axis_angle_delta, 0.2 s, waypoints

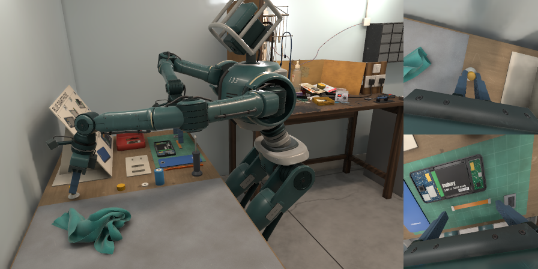R 322 -85 41, -1 0 -100, 2 -100 0, 110. L 699 249 34, 35 1 -94, 1 -100 0, 17. Base. Camera 499 1144 480, -21 -92 -33, -97 24 -4

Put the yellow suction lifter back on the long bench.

right position: 0.0 0.0 0.0
left position: 0.0 0.0 -0.7; rotation: 0.04 -0.64 -0.77 0.3; gripper: 0.0
base: 0.0 0.0 0.0
